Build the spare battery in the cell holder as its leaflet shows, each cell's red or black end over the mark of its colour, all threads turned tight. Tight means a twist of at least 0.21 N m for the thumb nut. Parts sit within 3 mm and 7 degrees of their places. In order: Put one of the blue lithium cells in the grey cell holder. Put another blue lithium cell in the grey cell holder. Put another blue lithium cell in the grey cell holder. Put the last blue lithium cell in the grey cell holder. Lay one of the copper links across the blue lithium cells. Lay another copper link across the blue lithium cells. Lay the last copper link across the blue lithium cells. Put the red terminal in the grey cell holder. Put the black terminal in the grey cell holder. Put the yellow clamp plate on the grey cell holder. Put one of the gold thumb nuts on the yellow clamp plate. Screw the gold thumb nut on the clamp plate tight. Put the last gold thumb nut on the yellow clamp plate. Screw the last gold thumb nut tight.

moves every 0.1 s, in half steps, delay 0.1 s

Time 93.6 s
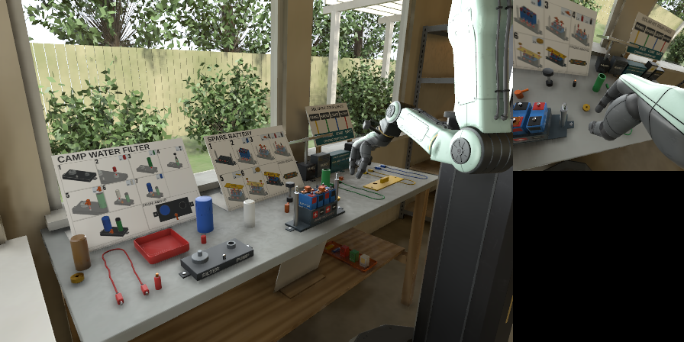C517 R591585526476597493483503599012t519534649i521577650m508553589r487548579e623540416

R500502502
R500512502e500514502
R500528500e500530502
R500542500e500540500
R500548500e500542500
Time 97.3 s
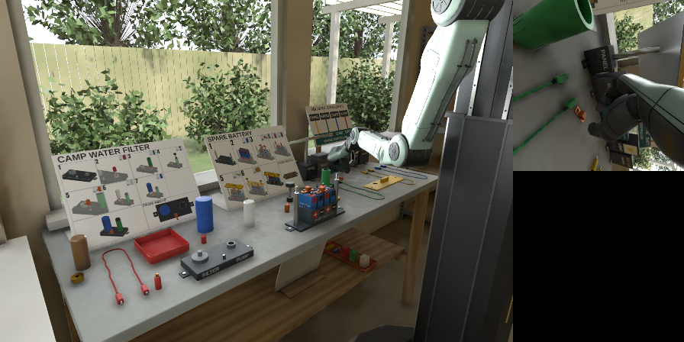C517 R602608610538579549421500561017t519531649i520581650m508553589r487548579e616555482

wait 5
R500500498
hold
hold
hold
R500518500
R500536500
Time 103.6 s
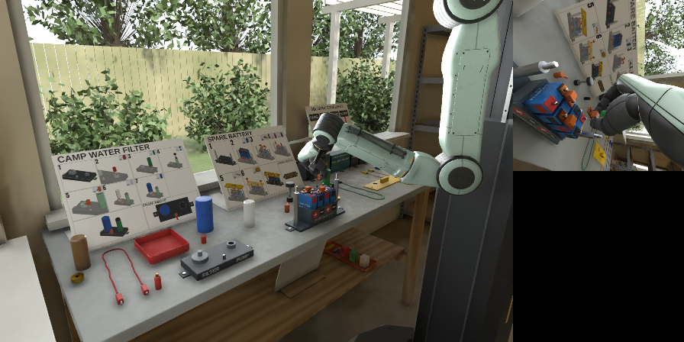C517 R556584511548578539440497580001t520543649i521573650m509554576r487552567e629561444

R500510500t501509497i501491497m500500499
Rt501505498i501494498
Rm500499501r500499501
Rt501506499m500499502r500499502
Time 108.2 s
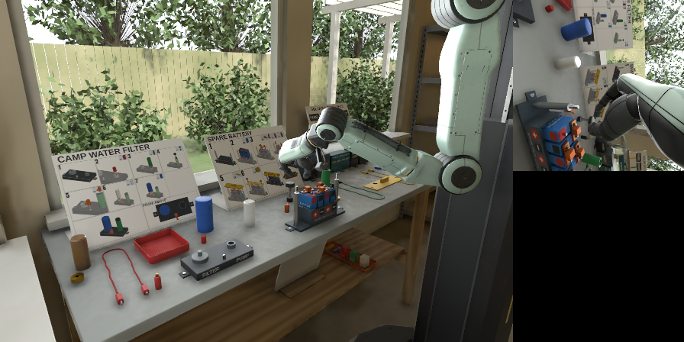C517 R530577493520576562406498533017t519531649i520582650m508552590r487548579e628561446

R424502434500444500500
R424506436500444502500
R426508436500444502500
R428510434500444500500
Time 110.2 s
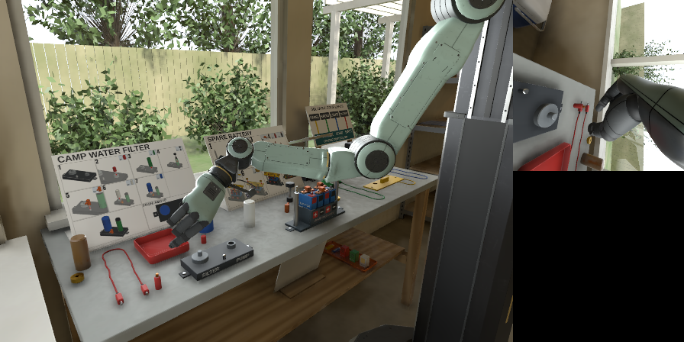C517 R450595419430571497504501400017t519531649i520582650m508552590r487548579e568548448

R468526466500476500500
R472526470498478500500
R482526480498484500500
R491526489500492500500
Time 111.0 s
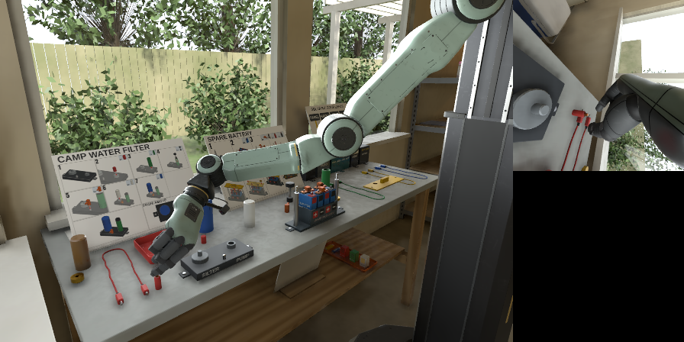C517 R442604411431571483524500403017t519531649i520582650m508552590r487548579e553537448

hold
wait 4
R500500502
hold
R500498500
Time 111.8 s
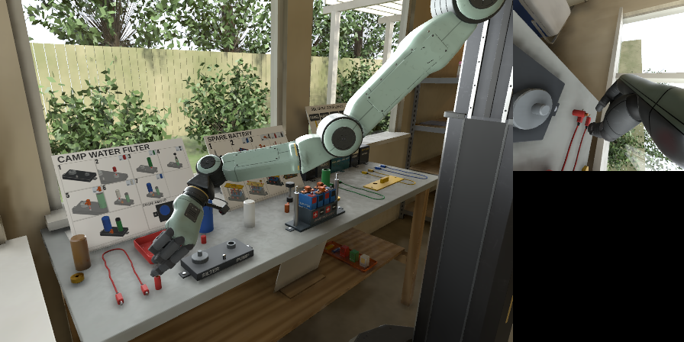C517 R442604411432571483524500403017t519531649i520582650m508552590r487548579e553537448

hold
R500502500
R500512500
R500522498500498500500
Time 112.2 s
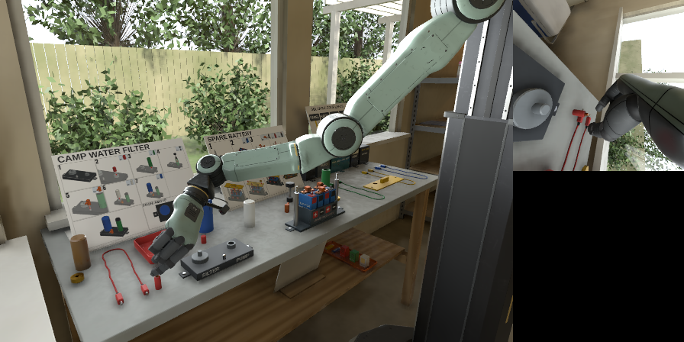C517 R442605411432571483524500403017t519531649i520582650m508552590r487548579e553537448

R502532498
R500534500
R500528500
R500522500
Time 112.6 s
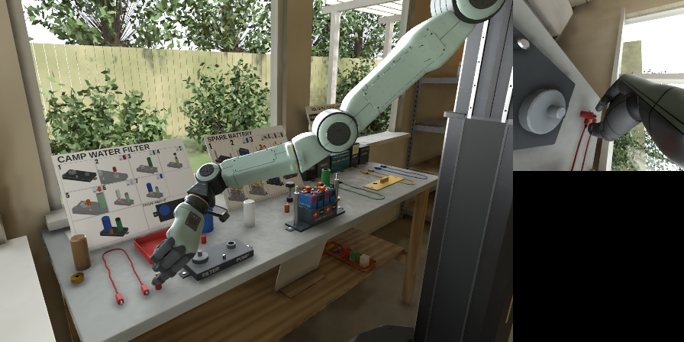C517 R442612410432571482525500403017t519531649i520582650m508552590r487548579e548532448

R500512500
hold
hold
Rt500505500i500496500
Rt500507500i500494500
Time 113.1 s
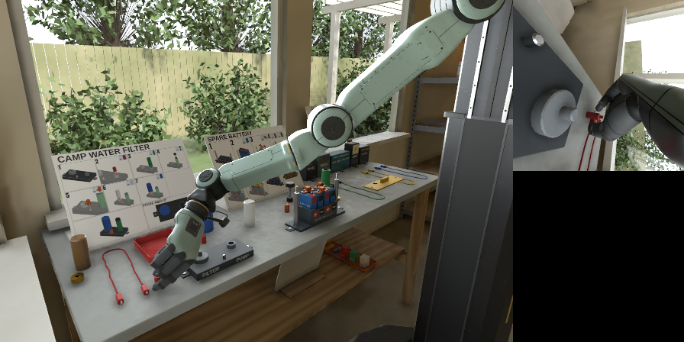C517 R442614410432571482525500403017t519531649i520582650m508552590r487548579e546530448

Ri501493500
Rt500506500i501493500
Rt500506500i501494500
Rt500506500i501494500
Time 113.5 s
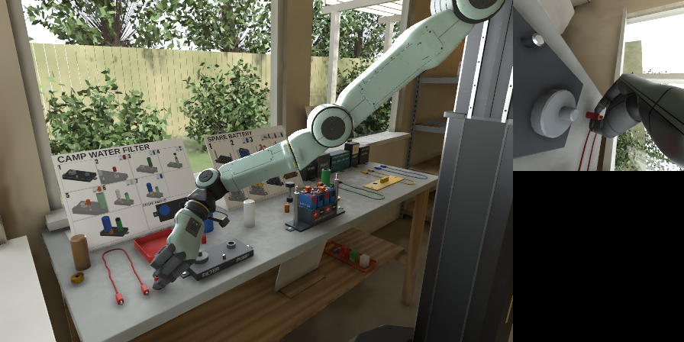C517 R442614410432571482525500403004t519539649i521573651m508552590r487548579e546530448

Rt500501499i500497499
Rt501505498i501494498m500500499
Rt501511496i501489496m500500496r500500497
Rt501515496i502487496
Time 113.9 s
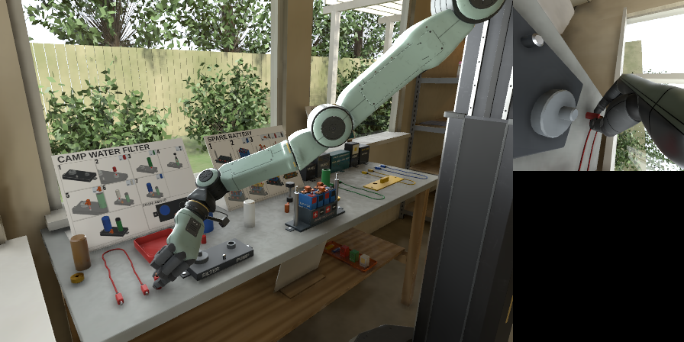C517 R442614410432571482525500403002t519540649i521571650m508552590r487548579e546530448

R500492500m500500496r500500496
R500478500t502513496m500500496r500500497
R502470500m500500496r500500497
R502470500m500500496r500500497
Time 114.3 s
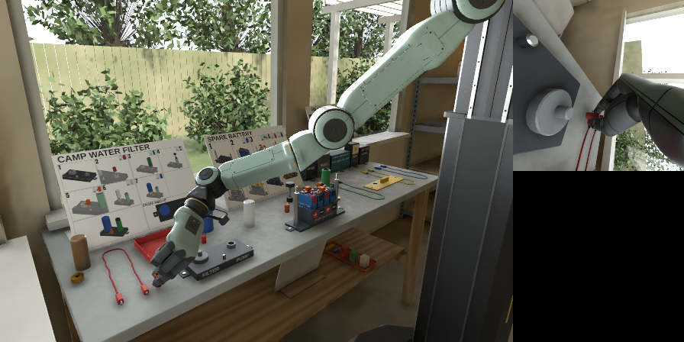C517 R442612410432571482525500403000t519542649i521570650m508552584r487549575e548532448

R500476500
R500488500m500500496r500501497
R500496500
Rm500500497r500501497
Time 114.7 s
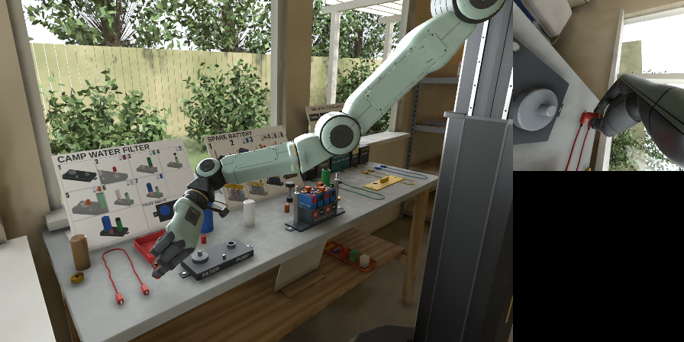C517 R442607411432571482525500403000t519542648i521570650m508553580r487549571e552536448

Rm500501498r500501498
hold
Rm500501499r500502499
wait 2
R505478505
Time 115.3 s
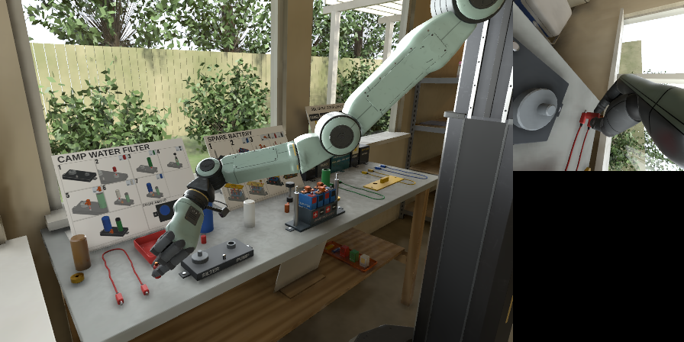C517 R442607411432571482525500403001t519542648i521570650m508554576r487552568e552536448

R513458510498502502500
R526454519498504502500
R537456529500506500500
R540456533500508500500
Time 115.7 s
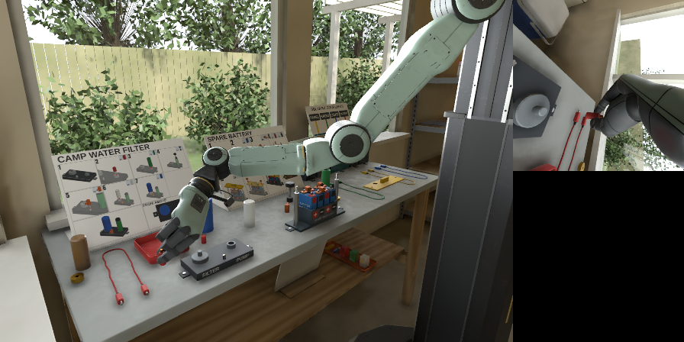C517 R446598414431570483523500403001t519542648i521570650m508554576r487552568e558541449

R548458538498508500500
R557460546498510500500
R566462553498510500500
R575462558498512500500
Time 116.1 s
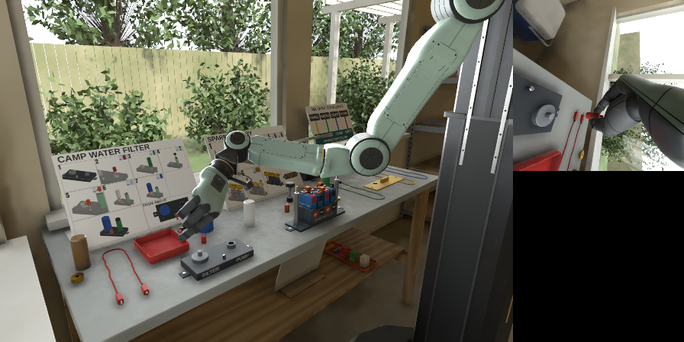C517 R458589423430570488516499401001t519542648i521570650m508554576r487552568e573550451

R579464561498514500500
R579468562498514500500
R579472562498512500500
R581476563498514500500
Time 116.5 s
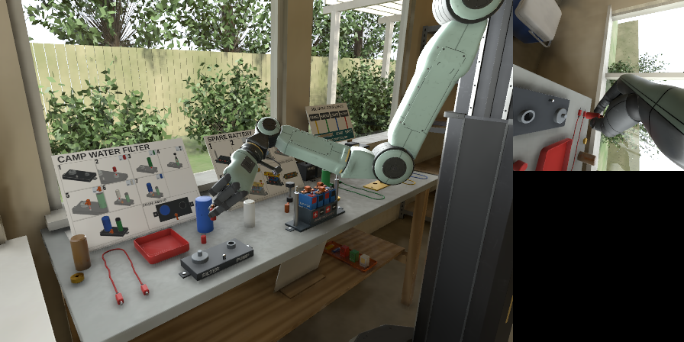C517 R478580439429570494505497400001t519542648i521570650m508554576r487552568e594558453

R581478563498514500500
R583480563498514498500
R582482565498514498500
R582486565498514500500
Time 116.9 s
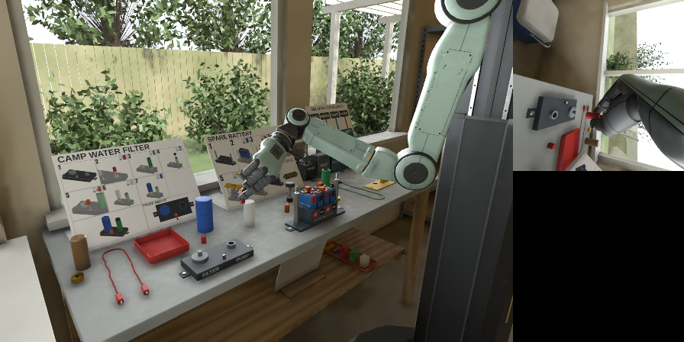C517 R496575453429570501495496400001t519542648i521570650m508554576r487552568e609561451

R584490565498514500500
R585492563498516500500
R583494563500516500500
R582496565500516498500
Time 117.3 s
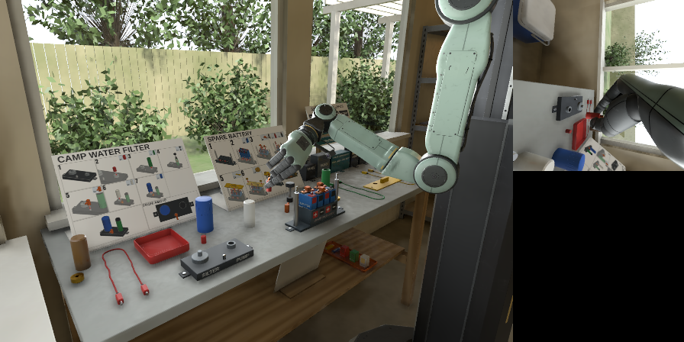C517 R513573466429570506485494401001t519542648i521570650m508554576r487552568e618562447

R584500565498514498500
R585504563498514498500
R581510563500516498500
R579516562500516498500
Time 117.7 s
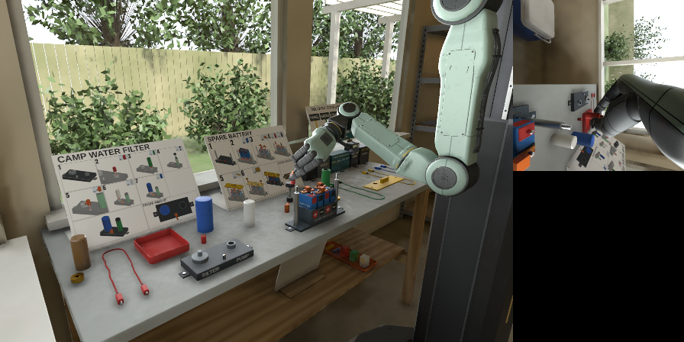C517 R532573480430570513474492404001t519542648i521570650m508554576r487552568e625561441

R572526556500514500500t503512496i502487495
R559540546500512498500
R537542529500508498500
R517538512
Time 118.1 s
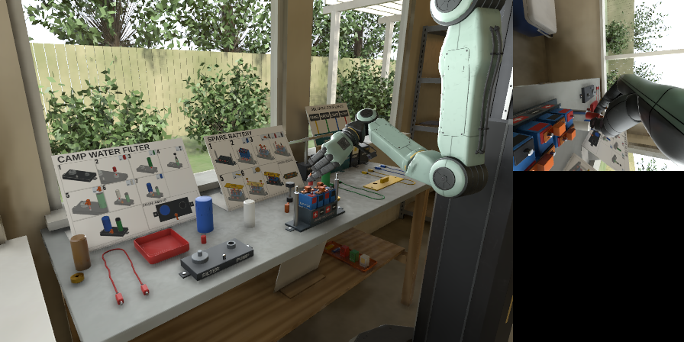C517 R546579492431570519466491406001t520542648i521570650m508554576r487552568e625561435

R504526502
R500512500
R500504500
hold
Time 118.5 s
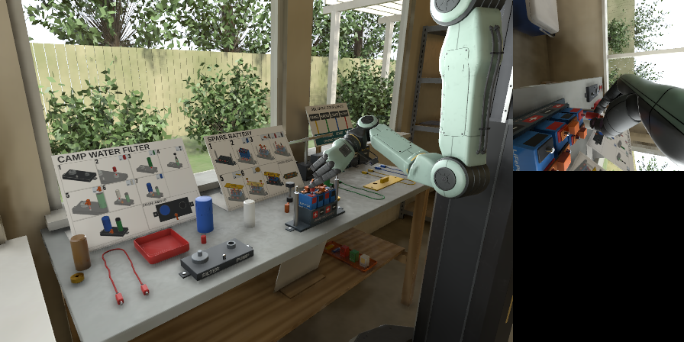C517 R547584492431570519465491407001t520542648i521570650m508554576r487552568e625561434

hold
R500502500504500501500
R500506500508500501500
R500506500506500501500
R500504500
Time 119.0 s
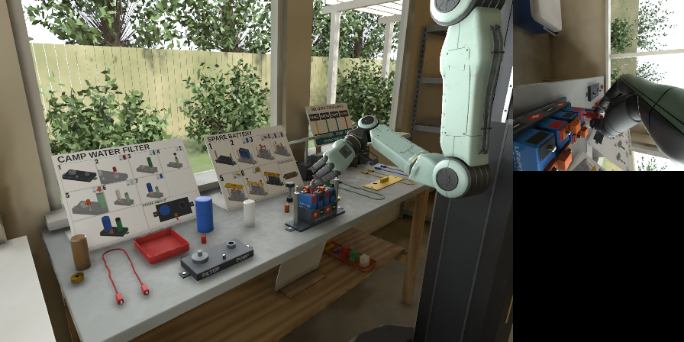C517 R547585493431569522465495406001t520542648i521570650m508554576r487552568e625561432

R500504500
R500506500
R500508500
R500508500t502509498i501491498m500500499
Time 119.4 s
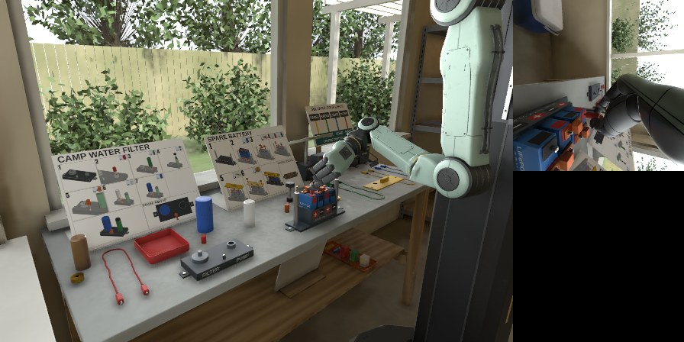C517 R547586493431569522465495406001t520542648i521570650m508554576r487552568e626561432

R500506500t502505499i501495499
R500506500t501505499m500500501r500499501
R500506500i501494498m500500502
Rm500499502r500499502
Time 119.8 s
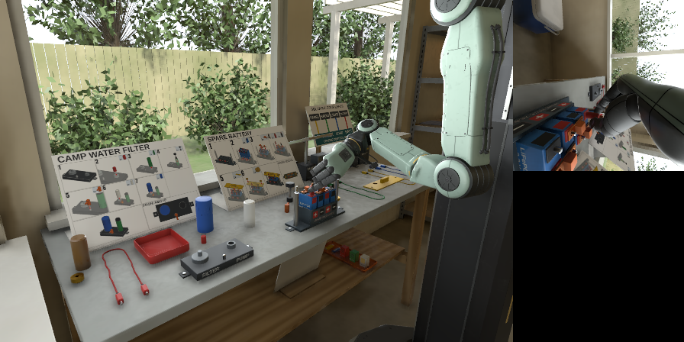C517 R547587493431569522465495406002t520541649i522571650m508554577r487551568e626560432

R500504500t502506499i501493498
Rt502508498i501492497r499500500
Rt502509498i501490497m500501499r500501499
Rt502510497i502489497r500501498
Rt501508498i501491498r500500499
Rt501502499i501497499m500499500r500499500
Rt500499500i500500499m500499501r500499501
R500502500i500501500
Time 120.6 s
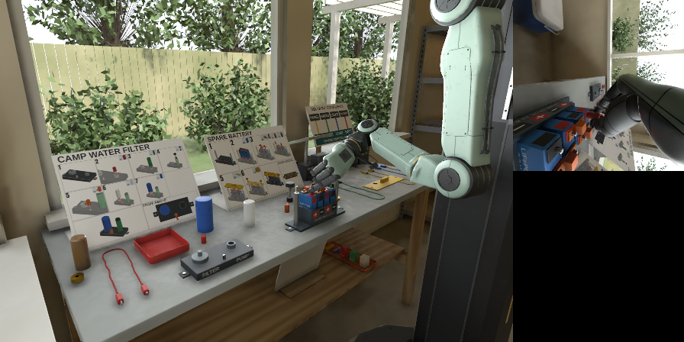C517 R547588493431569522465495406002t519541649i521571650m508554577r486551568e626560432

Rt501499500i500501500
Ri500501500
Rt500497500i499503500
Rt500495500i499505500m500500502r500499503
Rm500499506r500499506
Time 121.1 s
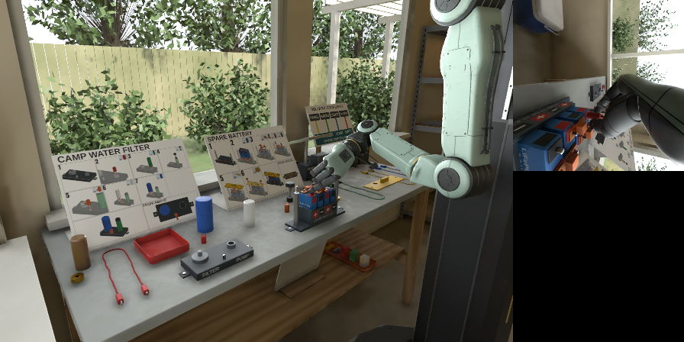C517 R547588493431569522465495406006t519538649i521574650m508553578r486551569e626560432

Ri500502500m500499505r500498507
Rr500499506
Rm500500503r500499504
Rr500500503
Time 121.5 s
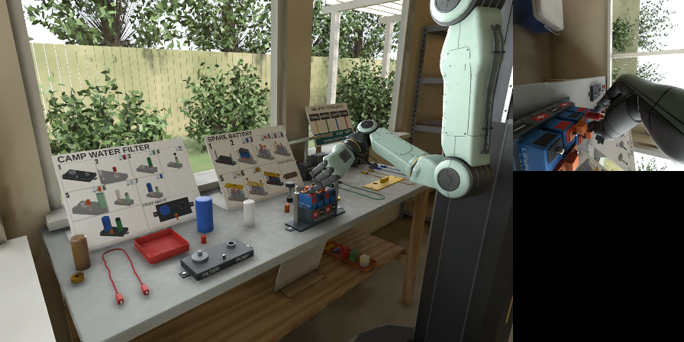C517 R547588493431569522465495406011t520535649i521578650m509552583r486548577e626560432

R500498500m499500503
R500496500m499500503
R500480500
R500462502t500498500i500501500m500500503
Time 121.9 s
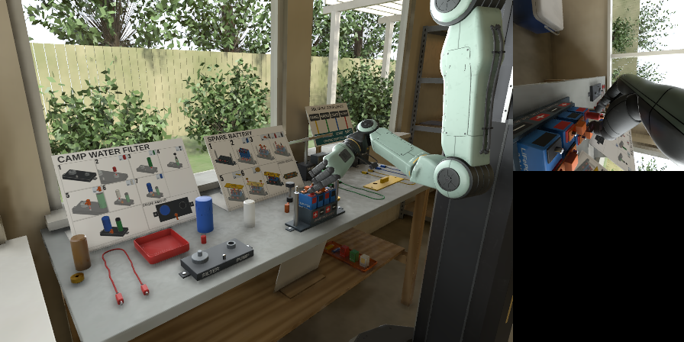C517 R547587493431569522465495406011t520535649i521578650m508552587r486548579e626561432

R500450518500504500500t500496500i499504500m500501502
R499448538500510500500t500496500
R498474566500518500500
R499508591500522498500t500503500i500496500
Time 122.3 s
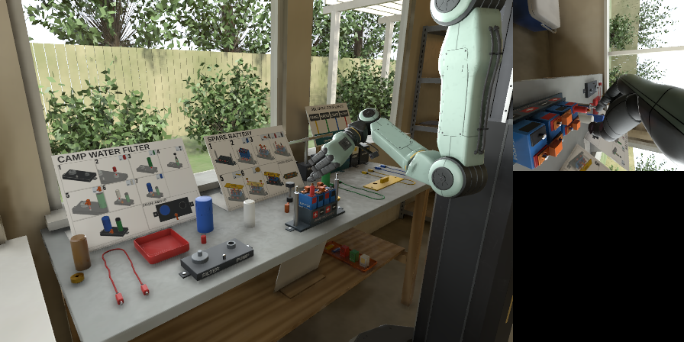C517 R547577497432569525461495408016t519532649i520581650m508552589r486548579e624561436

R504526597502524498500t500504499i500495499
R508530598502524498500t501506499i501494499m500500499r500500499
R510534596502524496500t500502499i500498499
R510536594502522496500t500498500i500503500m500499500r501500500
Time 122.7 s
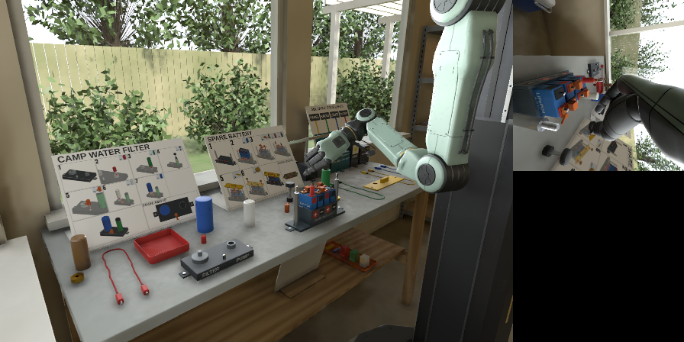C517 R548582521439570538444496417009t520536648i521576650m508553589r486548579e619562448

R510538594502522496500t500495501i499506501m500500501r500500501
R512540594502522496500t500495501
R514542593502520496500
R515544589502520496500i500501500
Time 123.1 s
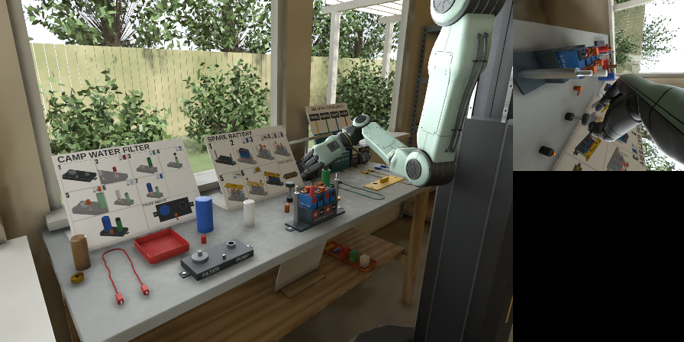C517 R551591542447571547432498427016t520531649i520581650m508553590r486548580e617561459

R512544576502518498500
R510544562502514498500
R507540537502508498500
R502534514502504498500
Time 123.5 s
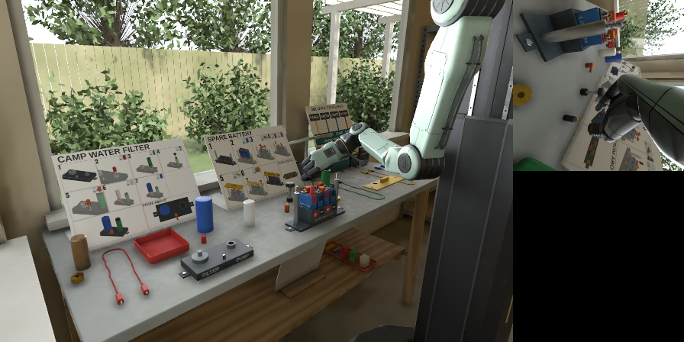C517 R553600559454571553424499435017t520531649i520581650m508553590r486548580e616560467

R500520502
R500508498
hold
hold
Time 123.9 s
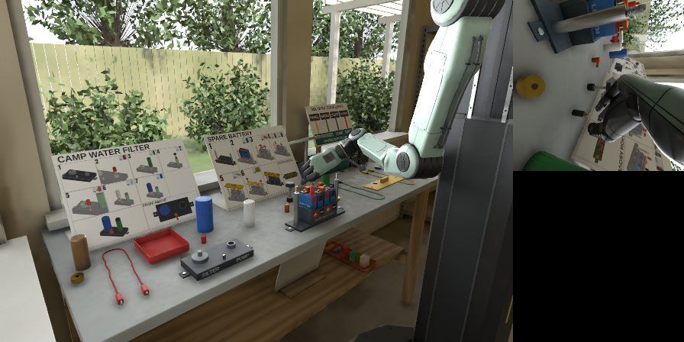C517 R554604559455571554423500436017t520531649i520581650m508553590r486548580e616560467

hold
R500512500
R500526498
R500534498
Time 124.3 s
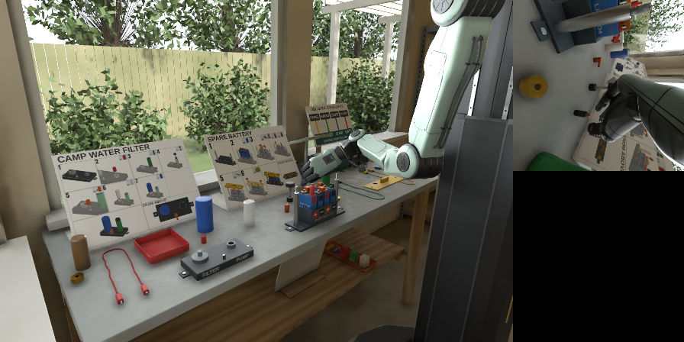C517 R554607559455571554424500436017t520531649i520581650m508553590r486548580e616560467

R500534500
R500530500
R500522500
R500512498
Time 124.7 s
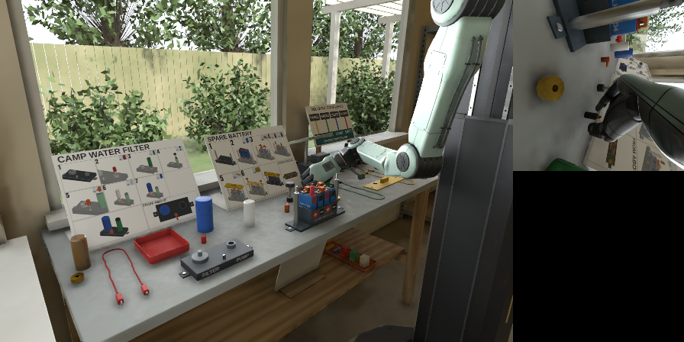C517 R554613559455571554423500436017t520531649i520581650m508553590r486548580e616560467

hold
hold
Rt500502500i500497500
Rt500505500i500494500
Rt500505500i500494500
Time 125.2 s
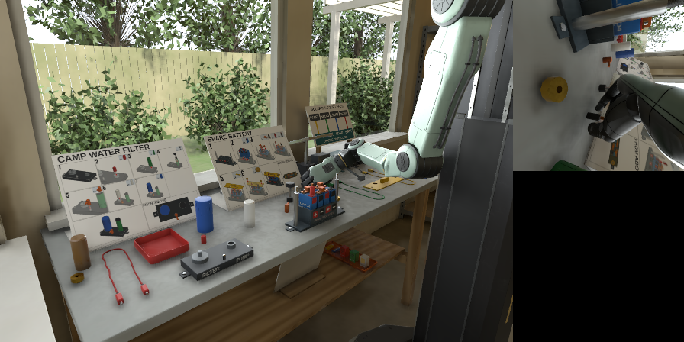C517 R554614559455571554423500436016t520532649i521580650m508553590r486548580e616560467

Rt500505500i501494500
Rt500504500i501494500
Rt500504500i501494500
Rt500504500i501494500
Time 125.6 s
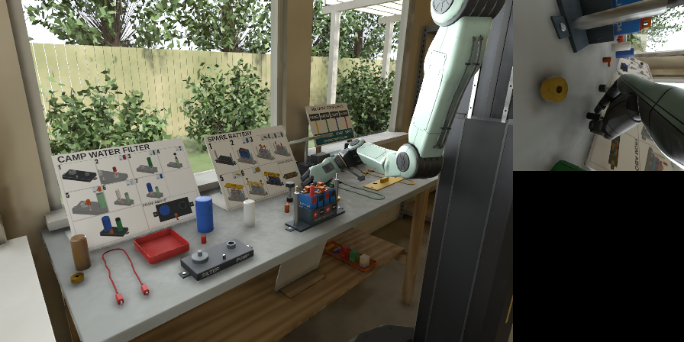C517 R554614559455571554423500436005t520538649i521572651m508553590r486548580e616560467

Rt499504500
Rt500504499i500495498m500500499
Rt501509497i501491496m500500496r500500497
R500498500t502513496i502487495r500500496
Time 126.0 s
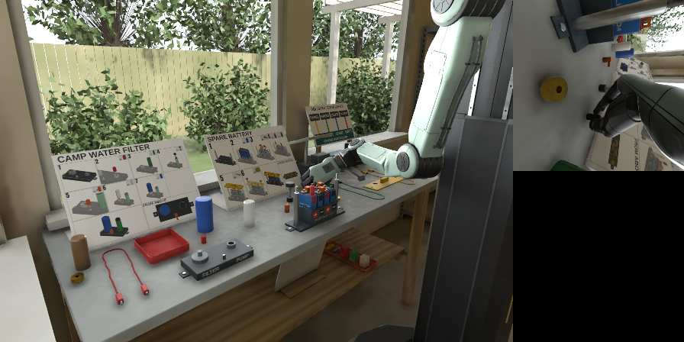C517 R554614559455571554423500436003t519539649i521569651m508553589r486548580e616560467

R500484502m500500496
R500472500m500500496r500500497
R500468500m500500496r500500497
R500470500m500500496r500500497
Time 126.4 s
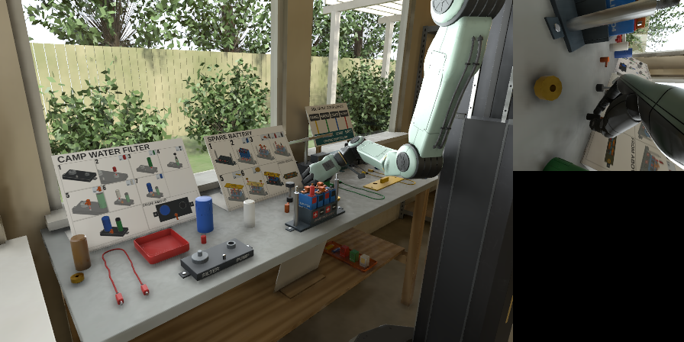C517 R554611559455571554423500436002t519540649i522568650m508553584r486549575e616560467

R500482500m500500496r500501497
R500494500m500500496r500501497
hold
R500498500t502513496m500501497r500501497
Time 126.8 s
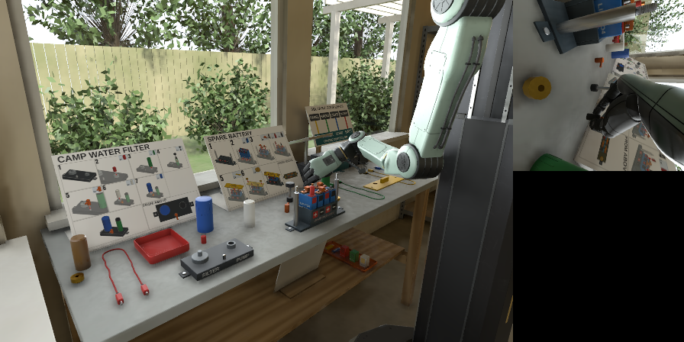C517 R554607559455571554423500436002t519540649i522568650m508553578r486549571e616560467

hold
hold
Rr500502499
hold
R500498498
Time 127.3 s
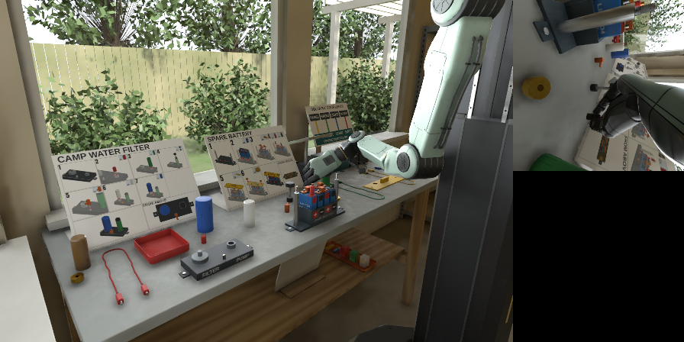C517 R554607559455571554423500436002t519540648i522569650m508554576r486552568e616560467

R501482490
R505466478
R509458459
R514452441498502502500
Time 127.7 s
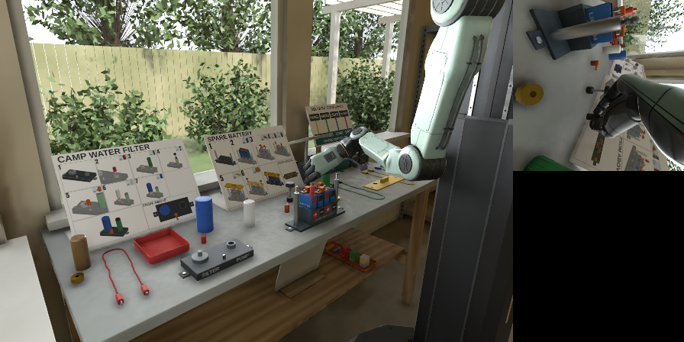C517 R555600554455571554423500436002t519540648i522569650m508554576r486552568e617561461

R517450428
R518450420
R519452418500500502500
R519454418498500504500
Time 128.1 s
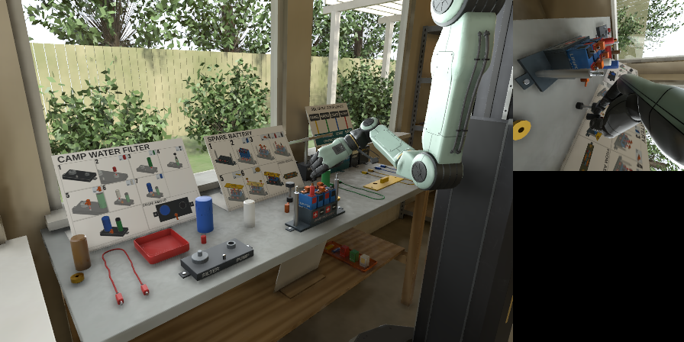C517 R558590539455571554423499437002t519540648i522569650m508554576r486552568e619562450

R519456418
R519456416
R517460413498500502500
R517468415498500504500
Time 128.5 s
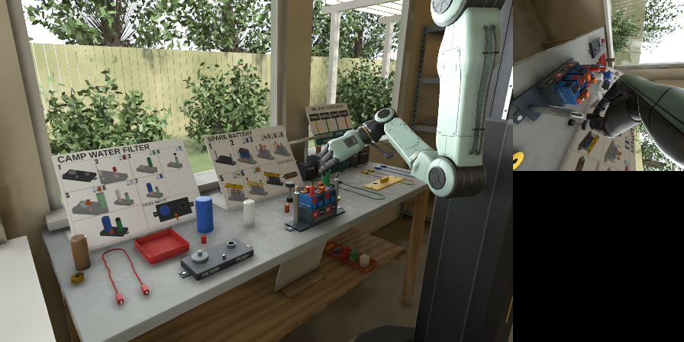C517 R563580520454571554423498437002t519540648i522569650m508554576r486552568e622561433

R515496433
R510524453
R505534476
R501530492
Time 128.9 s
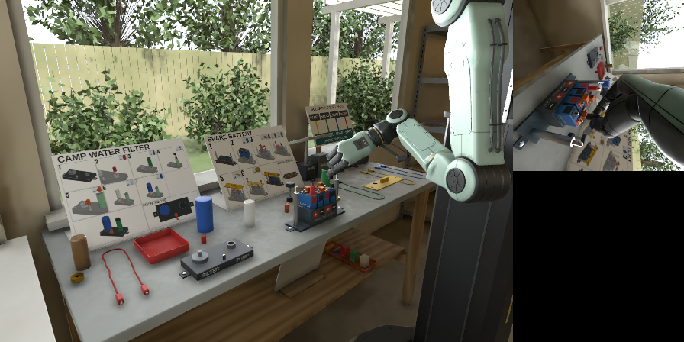C517 R565581507453570553423496437002t519540648i522569650m508554576r486552568e623557416

R500518500
hold
hold
hold
hold
